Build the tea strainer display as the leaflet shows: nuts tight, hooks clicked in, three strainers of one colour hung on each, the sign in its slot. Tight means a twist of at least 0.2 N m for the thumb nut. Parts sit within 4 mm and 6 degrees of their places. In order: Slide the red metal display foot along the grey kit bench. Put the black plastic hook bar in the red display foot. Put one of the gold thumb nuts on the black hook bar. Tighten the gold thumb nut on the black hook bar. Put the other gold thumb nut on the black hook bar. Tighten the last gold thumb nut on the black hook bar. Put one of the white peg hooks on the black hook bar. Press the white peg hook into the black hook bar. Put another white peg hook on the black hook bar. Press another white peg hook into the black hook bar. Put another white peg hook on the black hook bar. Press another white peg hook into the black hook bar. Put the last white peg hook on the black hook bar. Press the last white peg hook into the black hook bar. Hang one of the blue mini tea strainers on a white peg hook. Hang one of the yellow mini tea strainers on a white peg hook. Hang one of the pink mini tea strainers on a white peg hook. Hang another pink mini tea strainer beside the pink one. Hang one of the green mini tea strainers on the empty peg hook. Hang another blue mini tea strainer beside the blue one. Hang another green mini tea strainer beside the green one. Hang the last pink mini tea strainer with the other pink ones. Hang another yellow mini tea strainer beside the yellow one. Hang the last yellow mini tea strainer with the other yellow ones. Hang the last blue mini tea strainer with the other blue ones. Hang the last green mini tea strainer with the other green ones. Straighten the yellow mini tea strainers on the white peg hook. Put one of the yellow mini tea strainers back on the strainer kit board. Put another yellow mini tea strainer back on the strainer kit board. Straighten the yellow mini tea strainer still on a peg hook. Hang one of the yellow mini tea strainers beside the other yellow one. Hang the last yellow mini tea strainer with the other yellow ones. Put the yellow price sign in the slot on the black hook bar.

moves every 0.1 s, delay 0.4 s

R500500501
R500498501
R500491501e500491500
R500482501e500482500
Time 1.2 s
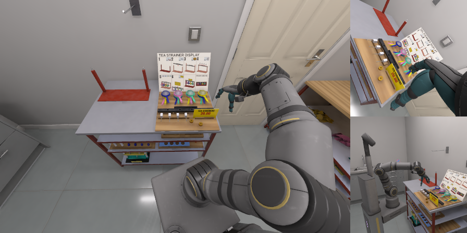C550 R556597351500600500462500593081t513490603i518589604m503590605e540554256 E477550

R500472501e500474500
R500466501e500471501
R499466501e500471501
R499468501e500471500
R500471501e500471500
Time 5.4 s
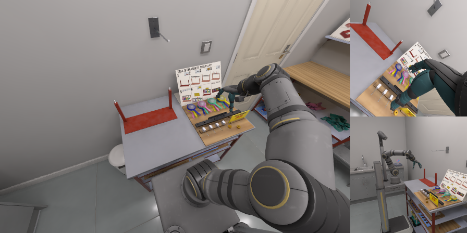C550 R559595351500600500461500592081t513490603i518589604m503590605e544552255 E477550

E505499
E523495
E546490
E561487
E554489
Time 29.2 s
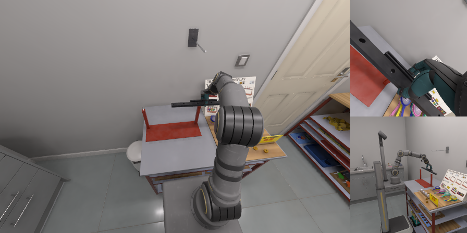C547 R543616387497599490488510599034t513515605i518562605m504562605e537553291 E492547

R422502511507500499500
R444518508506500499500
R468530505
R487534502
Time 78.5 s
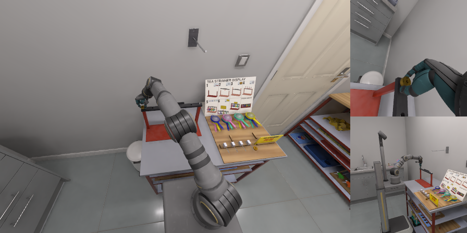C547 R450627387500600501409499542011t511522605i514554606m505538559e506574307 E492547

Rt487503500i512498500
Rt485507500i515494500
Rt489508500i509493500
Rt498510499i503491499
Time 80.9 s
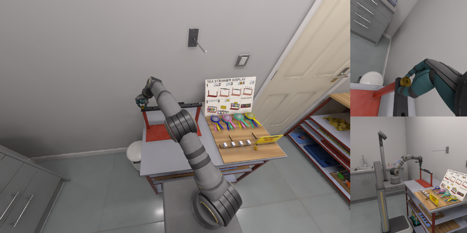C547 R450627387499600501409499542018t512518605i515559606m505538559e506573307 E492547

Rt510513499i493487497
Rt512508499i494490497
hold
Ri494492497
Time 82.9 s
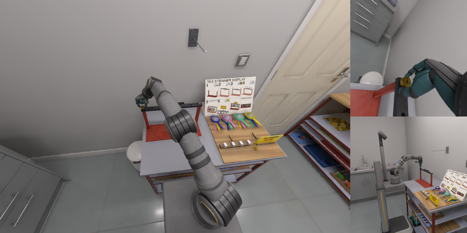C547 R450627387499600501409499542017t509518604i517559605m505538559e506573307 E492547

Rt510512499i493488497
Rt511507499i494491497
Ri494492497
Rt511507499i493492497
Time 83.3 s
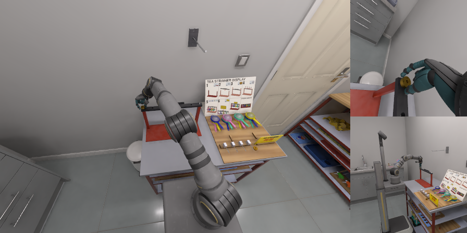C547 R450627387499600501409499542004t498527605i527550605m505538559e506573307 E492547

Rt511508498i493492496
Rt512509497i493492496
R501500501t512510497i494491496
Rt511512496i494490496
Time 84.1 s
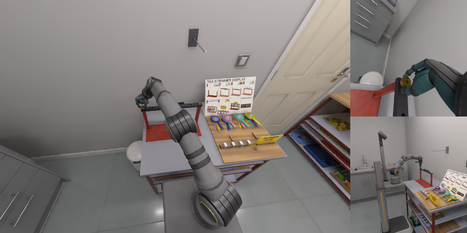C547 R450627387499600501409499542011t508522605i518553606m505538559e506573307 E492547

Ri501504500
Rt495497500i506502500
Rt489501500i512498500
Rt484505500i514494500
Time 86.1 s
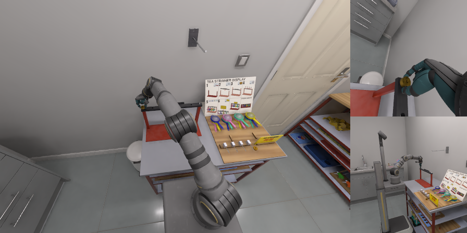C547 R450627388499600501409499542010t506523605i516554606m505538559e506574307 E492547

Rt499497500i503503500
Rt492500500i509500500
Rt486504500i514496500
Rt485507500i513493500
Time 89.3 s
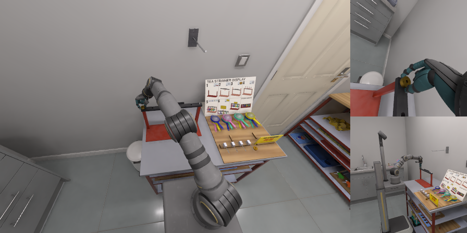C547 R450627387499600501409499542002t499529604i525549605m505538559e506574307 E492547

Rt513509497i494491496
Ri494490496
Rt512511496i495489496
hold
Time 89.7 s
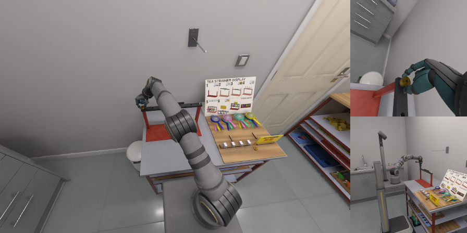C547 R450627387499600501409499542006t503526605i522552605m505538559e506574307 E492547

Rt506499500i497501500
Rt504496500i499504500
Rt502496500i500505500
Rt497497500i504503500
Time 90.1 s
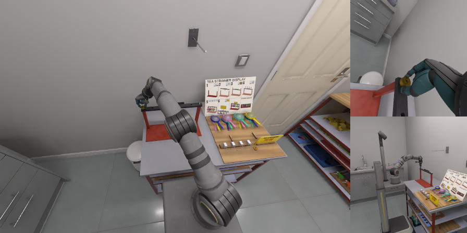C547 R450627387499600501409499542011t509522605i514554606m505538559e506574307 E492547

Rt490500500i510500500
Rt485505500i514495500
Rt486508500i512493500
Rt493509500i505492499
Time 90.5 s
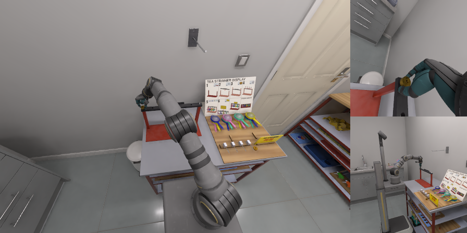C547 R450627387499600501409499542016t513519604i513558606m505538559e506574307 E492547

R501500500t503511499i498489498
Rt510513499i493487497
Rt512508500
hold
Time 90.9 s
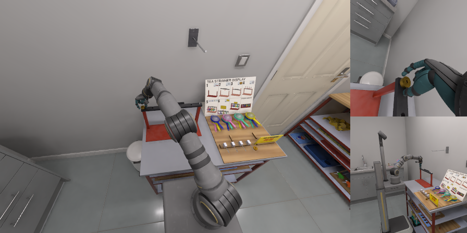C547 R450627387499600501409499542011t498523605i527554606m505538559e506574307 E492547

Rt511506500i494492497
Rt511507498
Rt512508498i493492496
Rt512509497i493491496
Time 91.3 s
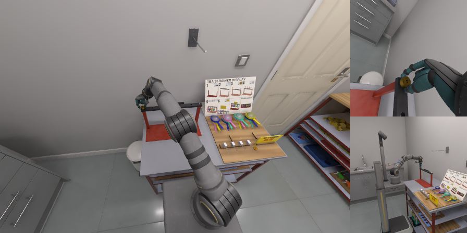C547 R450627387499600501409499542003t500528605i525549606m505538559e506573307 E492547

Rt512510497i493491496
Rt512511497i494490496
Rt511512497
Rt507499500i497501500
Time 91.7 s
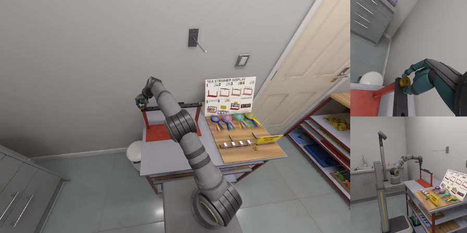C547 R450627387499600501409499542007t503525605i522552606m505538559e506574307 E492547

Rt504497500i498503500
Rt503495500i499504500
Rt500496500i502503500
Rt494498500i508501500
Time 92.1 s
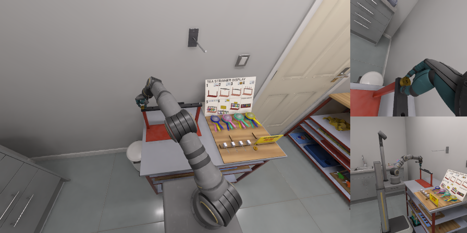C547 R450627387499600501409499542011t510523605i514555606m505538559e506574307 E492547

Rt487503500i513497500
Rt485506500i514493500
Rt490508499i508492499
Rt499510499i501490498
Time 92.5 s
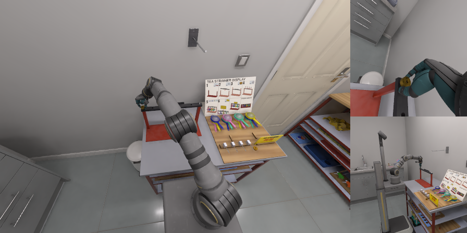C547 R450627387499600501409499542016t512519605i514559606m505538559e506574307 E492547

Rt507512499i494488497
Rt510512499i492488497
Rt511507500i494492498
Rt511507500
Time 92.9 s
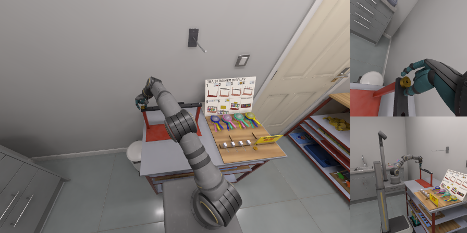C547 R450627387499600501409499542008t498524605i528552606m505538559e506573307 E492547

Rt512507499i495492496
Ri494492496
Rt512509497i493492496
Rt512510497i493491496
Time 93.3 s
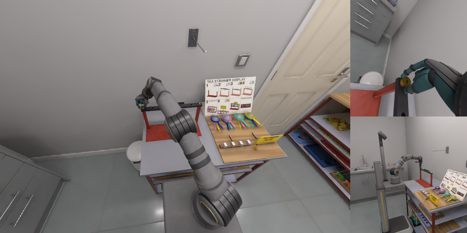C547 R450627387499600501409499542004t500527605i525549606m505538559e506573307 E492547

Rt512511496i493490496
Rt511512496i495489496
hold
Rt504499500i498502500
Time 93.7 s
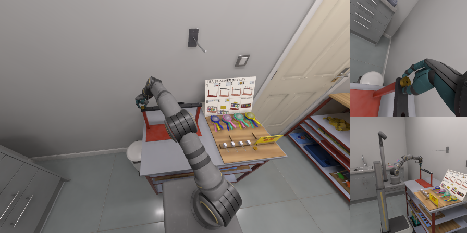C547 R450627387499600501409499542009t504524605i521552606m505538559e506573307 E492547

Rt502496500i498505500
Ri500505500
Rt495497500i505502500
Rt489501500i511498500
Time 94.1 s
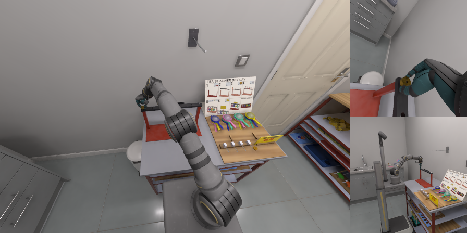C547 R450627387499600501409499542012t512522605i513555606m505538559e506574307 E492547

Rt485505500i515494500
Rt488508500i511492500
Rt495509500i504491499
Rt504511500i496489498
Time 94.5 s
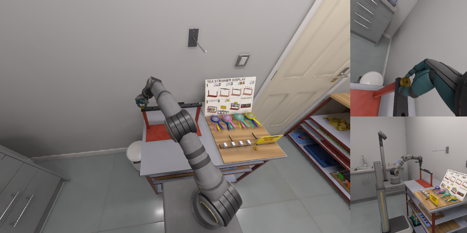C547 R450627387499600501409499542017t511519605i515559606m505538559e506574307 E492547

Rt510513499i493487496
Rt512508500i494491497
Rt511507499i494492497
Rt511507499
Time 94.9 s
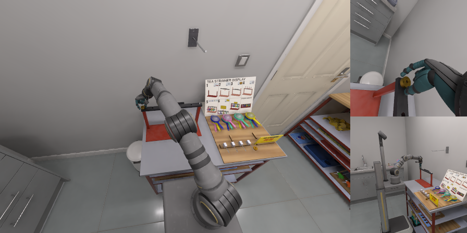C547 R450627387499600501409499542006t498526605i528550606m505538559e506573307 E492547

Rt511508498i493492496
Rt512508498i493492496
Rt513509497i493492496
Rt513510497i494491496
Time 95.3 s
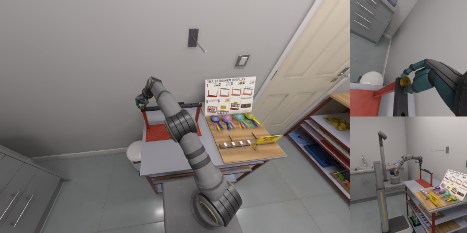C547 R450627387499600501409499542004t501527605i525549606m505538559e506573307 E492547

Ri495490496
Rt511512496i496489496
Rt507511497i498489497
Rt506505499i499495499
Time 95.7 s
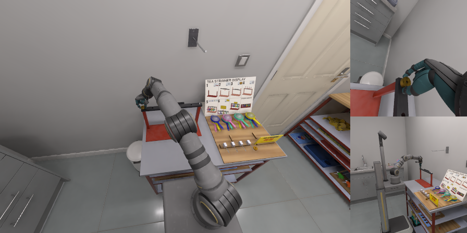C547 R450627387499600501409499542009t505523605i519553606m505538559e506573307 E492547

Rt505497500i499503500
Rt505495500i499505499
Rt503496500
hold
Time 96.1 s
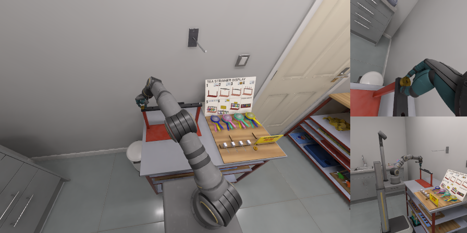C547 R450627387499600501409499542011t509522604i514555606m505538559e506574307 E492547

Rt499499500i501501500
hold
Rt499500500i499500500
Ri499501500m500499503
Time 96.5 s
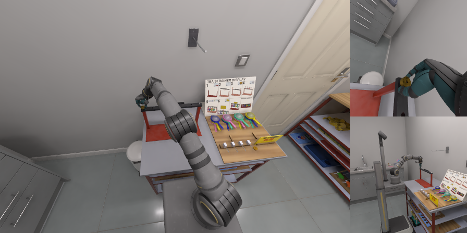C547 R450627387499600501409499542017t513519604i513559605m505538559e506574307 E492547

hold
Rm500499503
Rt500497501i500504501
Rt500492502i500509502
Rt500482501i500520501
Rt500478500i500521499
Rt500479498i500519497
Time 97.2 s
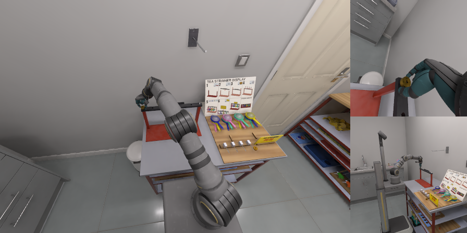C547 R450627387499600501409499542018t513518604i513561605m505536562e506573307 E492547

Rt500485497
Rt500492498
hold
Rt500505501i500498501
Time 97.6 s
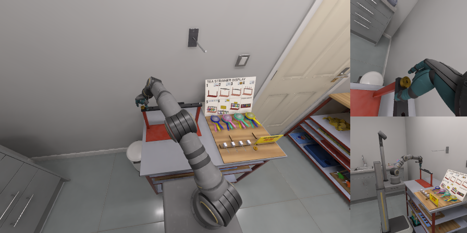C547 R450627387499600501409499542046t513500606i512581606m505536562e506574307 E492547

R501500501500500499500t500509499i500492501
R501500502t500511495i500489496
Rt500513489i500489493
Rt500512487i500488486
R502499501t501512491i501490490
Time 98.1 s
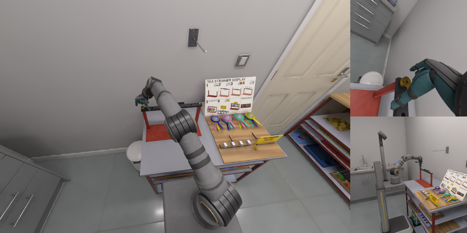C547 R450627387499600501409499542057t513492604i512588604m505536562e506573307 E492547

Rt500510495i501490494
Rt500504499i501497500m500500499
Rt500501499i500498499m500501500
Rt500502499i500496498
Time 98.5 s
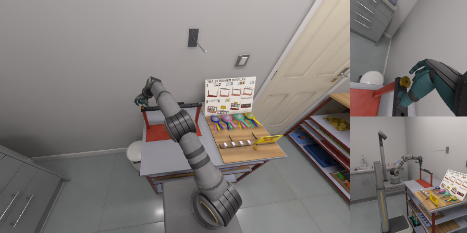C547 R450627388500600501409500542033t513508594i512571595m505536562e506574307 E492547

Rt501512497i502487495m500500498
Rt500502500i500498500m500500501
Rt501506499i501494499m500500499
R501502500t500495501i499506502m500500501
R501504500t500497500i500499501
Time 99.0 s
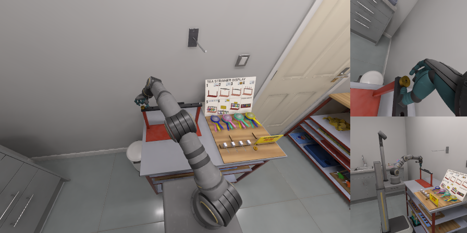C547 R450627388500600501409500542024t513514591i513564591m505537562e506574307 E492547

R501505500t500501501i500497502
R501503500t501506501i501496501
Rt501504500i501495500
Rt500503500i500496500
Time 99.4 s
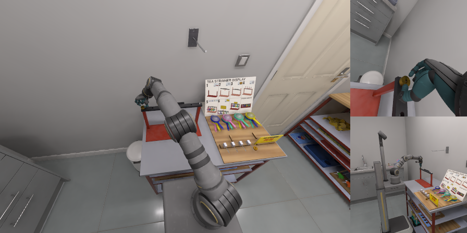C547 R450627388500600501409500542014t514520590i514558590m505537562e506574307 E492547

Rt500506497i501492496m500500499
Rt501515493i503484491m500500497
Rt503523488i505479485
Ri505479486m500500497
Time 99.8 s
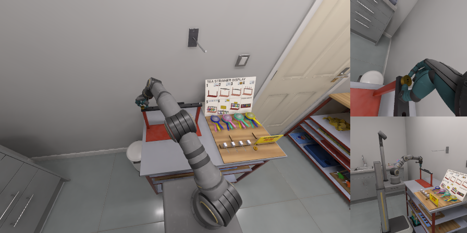C547 R450628388500600501409500542013t514521591i515556592m505537562e506574308 E492547

R501499500499507500500t503524487i505477485m500500497
R501499500500514500500i505477485
R501499500500521500500m500500497
R501499500500524500500t503523487
R501500500500526500500
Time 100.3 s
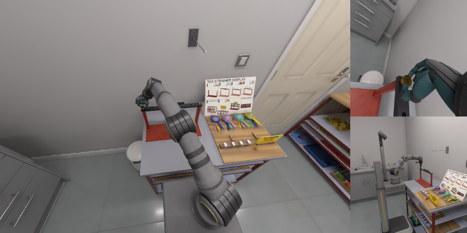C547 R450629388500600501409500542011t514522590i515555592m505537559e506574307 E492547

R501500500500526500500t503522488i505478486m500500498
R501500500500526500500t502521488i504479486m500500498
R500500500500526501500t502521489i504479487
R500500500500526501500t502520489m500501498
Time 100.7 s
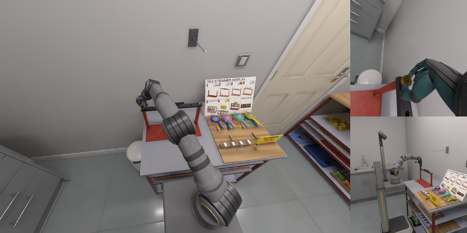C547 R450628388500600501418500558011t514522591i515555592m505537556e504572304 E492547

R500500499500525500500i503480487
R500500500500518500500
R500500500500511500500t504519490i503480488
hold
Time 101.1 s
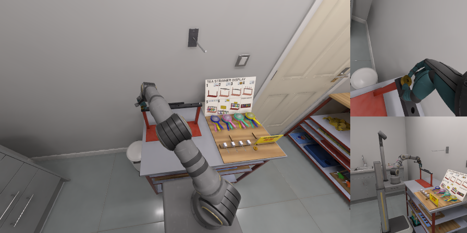C547 R450628388500600500438500578011t514523591i515555592m505537554e500570298 E492547

hold
Ri504481488
hold
R500500500500503500500
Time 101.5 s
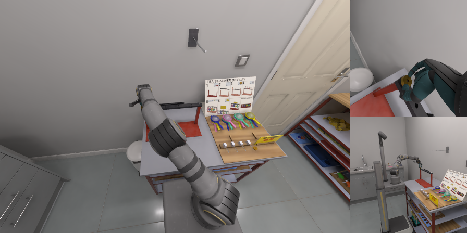C547 R450628388500600500456500590011t513523591i515555592m505538552e496571295 E492547

R501500500500511500500
R501500500500518500500
R500500500500523500500
R500500500500525500500
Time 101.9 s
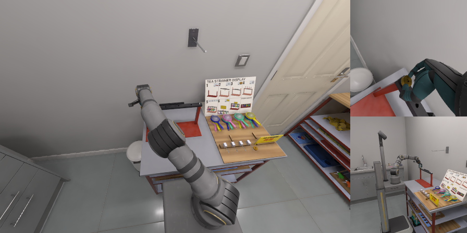C547 R450628388500600500458500591011t513523591i514555592m505538552e496571294 E492547

R500500500501526500500
R500500500501523500500
hold
R500500500500508500500
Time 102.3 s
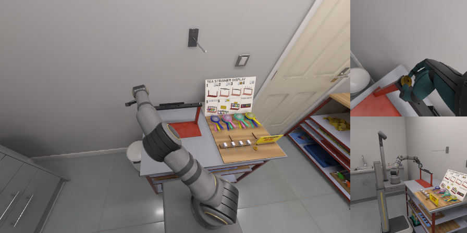C547 R450628388500600500474500597011t513523591i514555592m505538552e493573292 E492547

hold
hold
hold
Rt505516493i503484491
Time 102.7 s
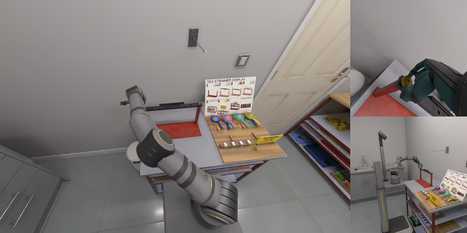C547 R450628388500600501496499600011t512523591i514555592m505538552e488577291 E492547

Rt502506498i501493498
Rt500499500i500501500
hold
R501500500t500498500i500502500
Rt500497500i500502500
Rt500494500i499506500m500500501
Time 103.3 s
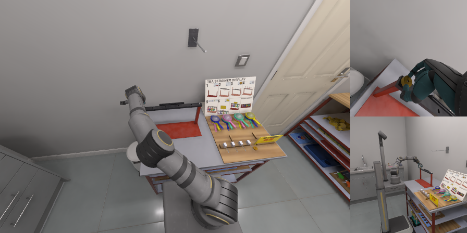C547 R450628388500600501498499600012t512522591i514555592m505538552e487578290 E492547

Rt501494500i499507499m500499505
Rt502497500i500505499m500498506
Ri500501499m500499506
Rm500500505
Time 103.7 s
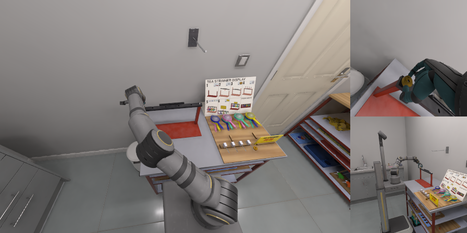C547 R450629388500600501498499600016t511520591i514558593m505538552e487578290 E492547

Rm500500504
Rm500500503
hold
hold
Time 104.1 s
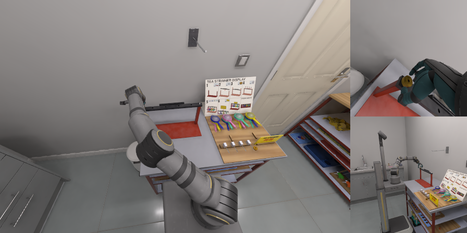C547 R450629388500600501498499600022t513516591i514563592m505536559e488578290 E492547

R501496500
R501492501
R501489501
R502488501
R501491500
hold
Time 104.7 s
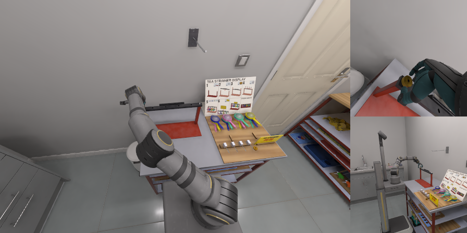C547 R450628388500600501498499600021t513516591i514563592m505536562e488578290 E492547

hold
hold
hold
hold
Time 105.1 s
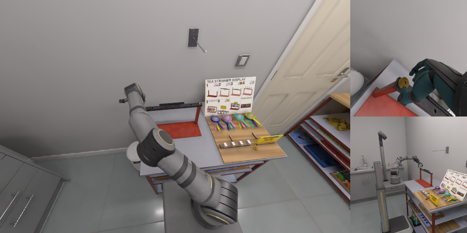C547 R450625388500600501498499600021t513516591i514563592m505536562e488577291 E492547

hold
R502500500500497500500
R501500500500492500500
R501499501500486500500
R501499501500481500500
R502499501500477500500
R502499501500475500500
